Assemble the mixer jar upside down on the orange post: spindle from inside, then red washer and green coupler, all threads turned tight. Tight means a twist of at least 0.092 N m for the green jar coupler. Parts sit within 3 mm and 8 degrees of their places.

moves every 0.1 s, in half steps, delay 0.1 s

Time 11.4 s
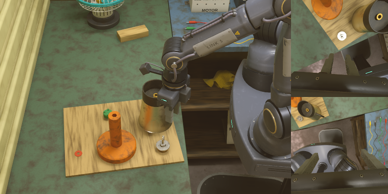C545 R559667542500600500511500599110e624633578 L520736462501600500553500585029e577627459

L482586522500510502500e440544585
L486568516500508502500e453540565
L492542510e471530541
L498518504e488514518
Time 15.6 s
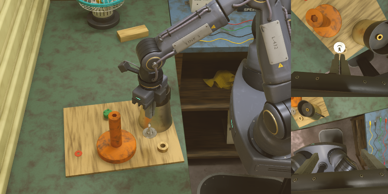C545 R560666542500600500511500599110e624633578 L503733467500600500559500581003e571638481

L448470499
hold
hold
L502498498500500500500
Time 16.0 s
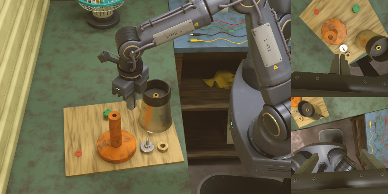C545 R559666541500600500511500599110e624633578 L492727467501600500559500581003e564640480

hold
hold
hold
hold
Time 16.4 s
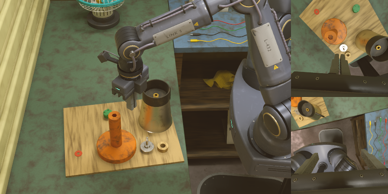C545 R559666541500600500511500599110e624633578 L492726467501600500559500581003e564640480

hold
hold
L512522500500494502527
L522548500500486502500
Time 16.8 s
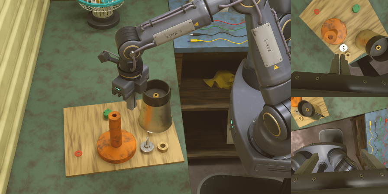C545 R559666541500600500511500599110e624633578 L492727467500600500559500581003e564640481

L532570499500478500500
L538586497500472500500
L538592497500470500500
L536586497500470500500
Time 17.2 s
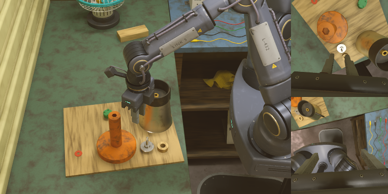C545 R560666542500600500511500599110e624633578 L499744467500600500543500590030e563645486

L526566498500476500500
L518546498500482500500
L508520500
L504504500
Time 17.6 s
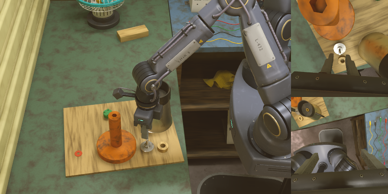C545 R559666542500600500511500599110e624633578 L504757467500600500528500596030e560649489

L502498498
hold
L502502498
L500524498
L500548498
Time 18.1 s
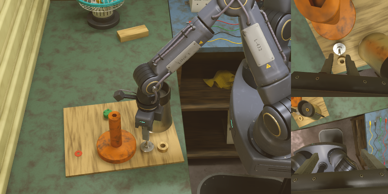C545 R560666542500600500511500599110e624633578 L504758467500600500528500596030e559650489

L500554498
L502544498
L502526498e486516506
Le496508506
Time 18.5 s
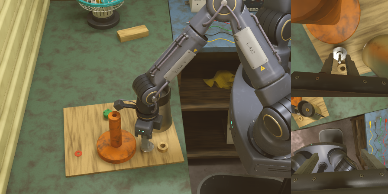C545 R559666542500600500511500599110e624633578 L503768466500600500528500596030e554654490

hold
L502498500500500500476
hold
hold
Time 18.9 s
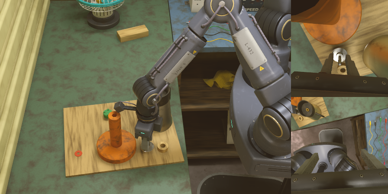C545 R560666542500600500511500599110e624633578 L504769466500600500528500596030e554655491

hold
hold
hold
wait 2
L502470498
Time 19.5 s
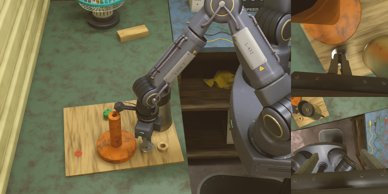C545 R560666542500600500511500599110e624633578 L504769467500600500528500596007e554655491

L500440498
L496412498
L490396498
L482390498
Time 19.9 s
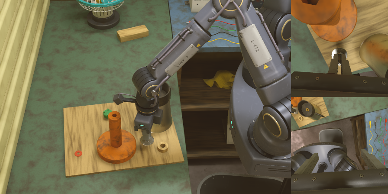C545 R560666542500600500511500599110e624633578 L503755466500600500528500596007e562647489

L474392498
L462398499
L448404499
L432428499
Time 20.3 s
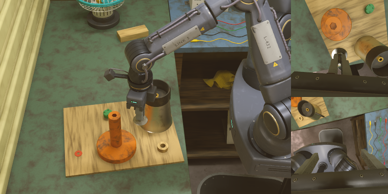C545 R560666542500600500511500599110e624633578 L495732467500600500528500596007e565643485

L420452499e446526489
L434486499e446548517
L462512501e457580561
L484512502502500502500e477568558
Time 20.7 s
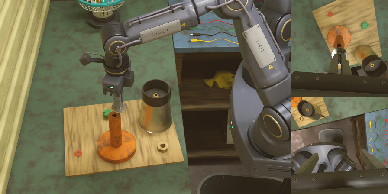C545 R559666541500600500511500599110e624633578 L481724467501600500528500596007e556649485

L496502502
L502498498500500502500
hold
L502500498
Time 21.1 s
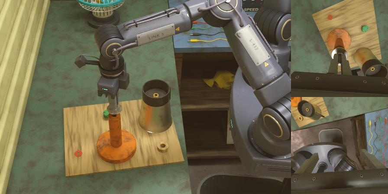C545 R560666542500600500511500599110e624633578 L479725467500600500528500596007e553657493

hold
hold
hold
L536478491
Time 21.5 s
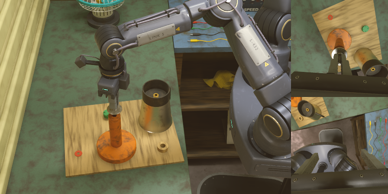C545 R560666542500600500511500599110e624633578 L479726467500600500528500596007e553657493

L570458483
L584448480
L576454483
L548472487500500498500
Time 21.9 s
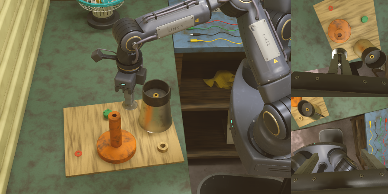C545 R560666542500600500511500599110e624633578 L493717464499600500528500596007e563650493

hold
hold
hold
hold
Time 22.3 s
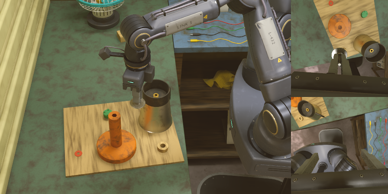C545 R559666542500600500511500599110e624633578 L496715463500600500528500596007e568647493

L504494500
L508486500
L512476500500498500500
L518464500e522480488
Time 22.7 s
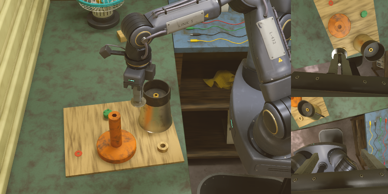C545 R559666542500600500511500599110e624633578 L497713464500600500528500596007e569647493

L524454500500496500500e532470477
L532446499500494500500e541466471
L538438497500494500500e547462467
L544436491500494500500e553458459
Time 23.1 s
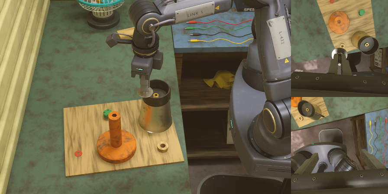C545 R560666542500600500511500599110e624633578 L503703464500600500525500597007e576641489

L550434487500492500500e559454447
L554440481500490500500e561456437
L554446475500490500500e561458427
L553458471500492498500e556462417
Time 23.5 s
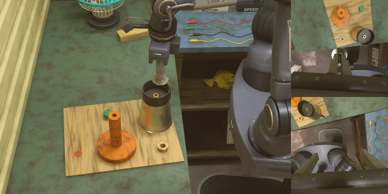C545 R560666542500600500511500599110e624633578 L513690461499600500518500598007e589632478

L549470469500494498500e552466403
L539486469500494500500e542474397
L533496471e532482389
L526506476500498500500e516490388
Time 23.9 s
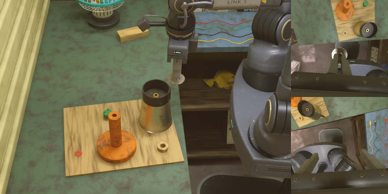C545 R560666541500600500511500599110e624633578 L524684454499600500513500599007e602624451

L518514480e502496384
L512518486e488504384
L508518490500502498500e476512388
L506516494e468520397
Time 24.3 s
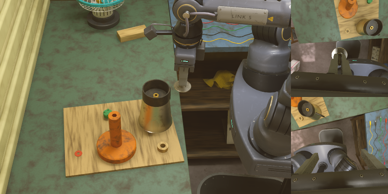C545 R560666541500600500511500599110e624633578 L526688451500600500513500599007e602623432

L502512496e468522417
L502512498500502500500e477516446
L502514500e485508472
L502518502500502500500e492504486
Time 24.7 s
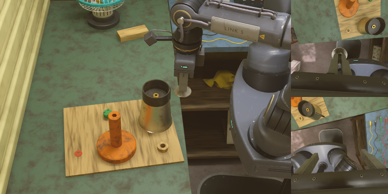C545 R560666541500600500511500599110e624633578 L526691450500600500515500599007e595628414

L502522504500504500500e492504490
L500526506500504500500e486504492
L498530510500506500500e482504492
L498536512500508500500e478504490
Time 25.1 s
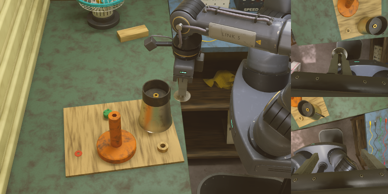C545 R560666541500600500511500599110e624633578 L526696451500600500517500599007e593629411

L498536514500508500500e476506492
L498534518500508500500e474506494
L498534520500508502500
L500534520500508502500
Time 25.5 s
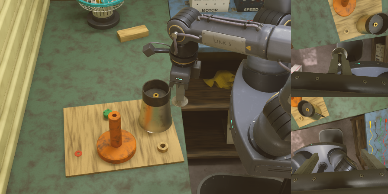C545 R560666541500600500511500599110e624633578 L525706455500600500524500597007e586630409

L502528518500508500500
L502522516500506500500
L500514510500504500500
L502506506e496498504
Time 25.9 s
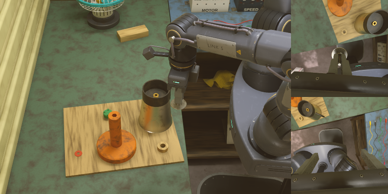C545 R559666541500600500511500599110e624633578 L525711458500600500528500596007e581631408

hold
hold
hold
L482504502
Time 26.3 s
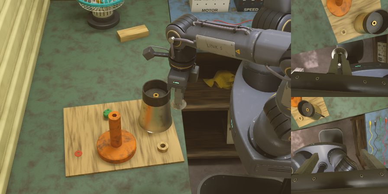C545 R560666541500600500511500599110e624633578 L525711458500600500528500596007e581631408

L458510507
L434516513
L420520515
L412524516
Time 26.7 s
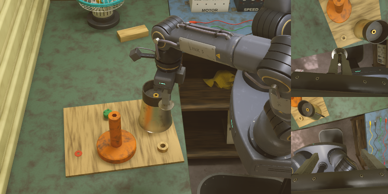C545 R559666541500600500511500599110e624633578 L512715461501600500528500596007e565637407

L414524516
L414524518e420546513
L414524518e424548517
L416524516e432546523
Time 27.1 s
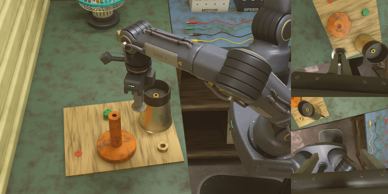C545 R559666541500600500511500599110e624633578 L492720465501600500528500596007e547647411

L424524513e442542527
L444520511e458534521
L464514507
L484506502
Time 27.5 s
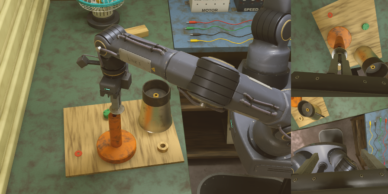C545 R559666541500600500511500599110e624633578 L480725467501600500528500596007e538654415

hold
hold
hold
L502510500
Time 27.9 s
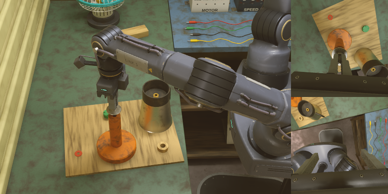C545 R560666541500600500511500599110e624633578 L479726467500600500528500596007e536655416

L500520500
L500520498
L502514498
L502514500
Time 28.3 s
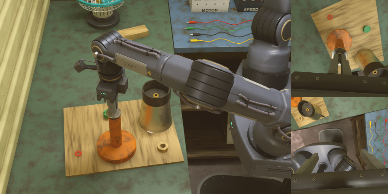C545 R559666541500600500511500599110e624633578 L478730467500600500528500596007e535656416

L502518500
L502512500
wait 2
L502504500502500500523
hold
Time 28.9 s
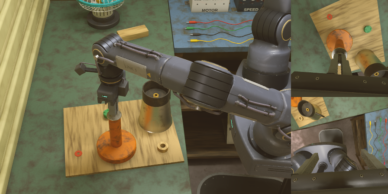C545 R560666541500600500511500599110e624633578 L479732467500600500528500596007e535657416

hold
hold
hold
hold
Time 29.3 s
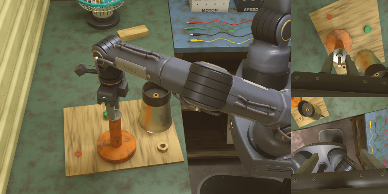C545 R559666541500600500511500599110e624633578 L478732467500600501528499596030e535657415

L502486498500506502500
L502464500500516502500
L508440506500524500540
L518422516500530500540
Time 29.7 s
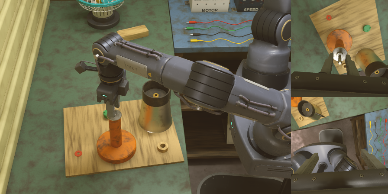C545 R559666541500600500511500599110e624633578 L479727467500600501536500593030e537655415

L535430529500534500540
L553454547500536500540e510484510
L565486559498536500540e504490510
L569510563500538500540
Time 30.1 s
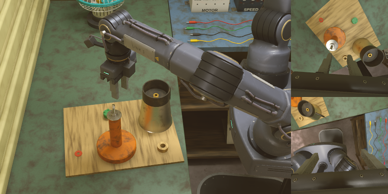C545 R560666541500600500511500599110e624633578 L485716474500600501556500583046e539651417

L567528563500538500540
L567542561500538500536
L565548559500536500500
L559550553502532500500
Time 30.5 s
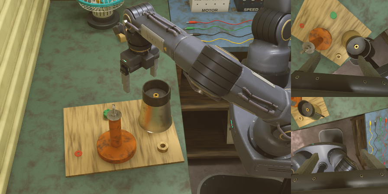C545 R560666541500600500511500599110e624633578 L500721487500600500577500563103e538650420

L551546545502532500500e476520520
L535536529500528500500
L518524516500520500500
L508508506
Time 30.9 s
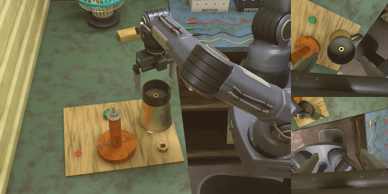C545 R560666541500600500511500599110e624633578 L510731497500600500590500543110e534654425

L504500500
hold
hold
L500522498
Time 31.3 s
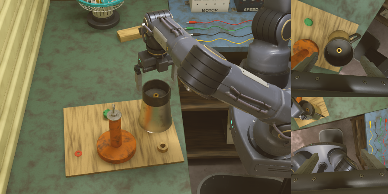C545 R560666541500600500511500599110e624633578 L511732498500600500592500540110e534654426

L500544496
L502548498
L502538498
L502522498
